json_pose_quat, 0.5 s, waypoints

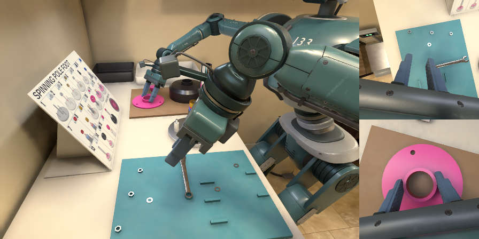R 519 -370 33, 43 24 -87, 49 -87 1, 57. L 476 289 235, 45 -22 -86, -45 -89 0, 27. Base. Camera 517 580 477, -14 -85 -52, -99 16 0
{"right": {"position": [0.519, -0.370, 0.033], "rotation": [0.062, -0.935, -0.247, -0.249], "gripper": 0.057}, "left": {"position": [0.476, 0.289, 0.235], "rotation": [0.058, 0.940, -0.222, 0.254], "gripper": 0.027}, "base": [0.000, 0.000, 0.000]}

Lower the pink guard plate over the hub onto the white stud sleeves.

{"right": {"position": [0.492, -0.324, 0.104], "rotation": [0.049, -0.945, -0.202, -0.252], "gripper": 0.047}, "left": {"position": [0.476, 0.289, 0.234]}}
